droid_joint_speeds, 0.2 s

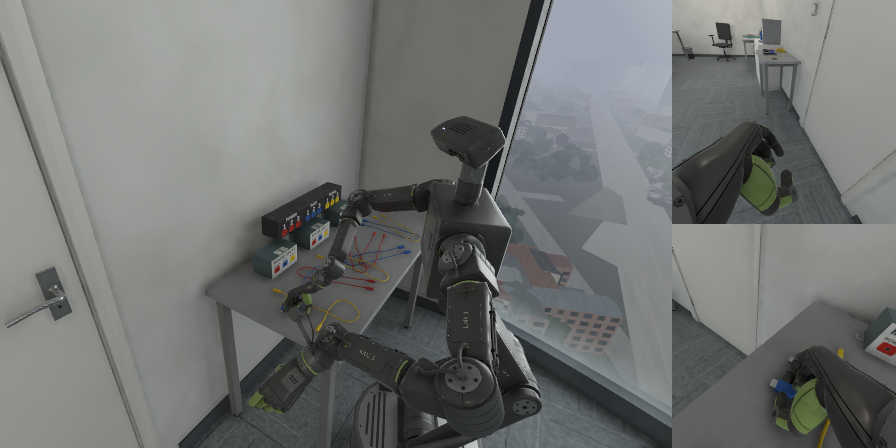R joints 72 22 -114 93 -163 49 -54, 502 7 746, 5 40 -91, 99 -12 1, 6, tips 18 31 106, 19 60 108, 6 43 74, -10 40 66, -21 39 60. L joints 45 84 -68 121 18 -62 146, 475 427 901, 60 -22 -77, -35 -94 0, 11, tips 17 -28 106, 18 -66 108, 6 -43 74, -10 -40 66, -22 -39 60. Torso joints 410. Base. Camera 255 921 1609, 12 -88 -46, -99 -16 5

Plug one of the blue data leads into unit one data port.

[0.03, 0.02, 0.01, 0.05, 0.02, 0.03, -0.01, 0.96, -0.003, 0.009, -0.005, -0.001, -0.005, -0.010, 0.000, -0.003, -0.010, 0.000, 0.000, -0.009, -0.001, 0.000, -0.011, 0.00, 0.01, 0.00, 0.01, 0.00, 0.00, 0.01, 0.88, 0.000, 0.000, 0.000, 0.000, 0.000, 0.000, 0.000, 0.000, 0.000, 0.000, 0.000, 0.000, 0.000, 0.000, 0.000, 0.000, 0.000, 0.000, 0.00]
